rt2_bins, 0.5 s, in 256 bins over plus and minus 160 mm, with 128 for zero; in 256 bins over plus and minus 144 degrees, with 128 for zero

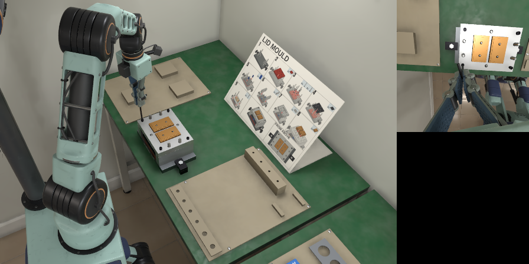R 261 404 179, 1 0 -100, 48 -88 0, 4. Base. Camera 115 -566 1059, 23 64 -73, 94 -33 1

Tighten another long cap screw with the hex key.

0 129 128 123 128 128 117 255 128 128 128
